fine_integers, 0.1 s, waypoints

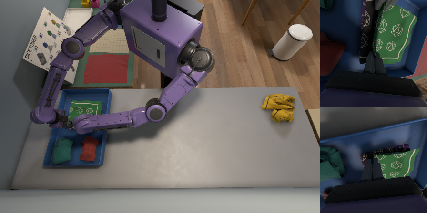R 630 -210 838, -17 -10 -98, -75 -63 19, 6. L 548 -108 836, -12 -43 -90, -74 -56 37, 6. Base. Camera 534 418 1757, -31 -28 -91, -64 77 -1
63029,-20985,83792,26993,-12557,-1647,582,54768,-10846,83625,24338,-11317,1024,610,0,0,0

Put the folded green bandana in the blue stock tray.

62981,-20974,83688,26966,-12548,-1678,200,54790,-10852,83700,24347,-11352,1163,233,30,1,-8
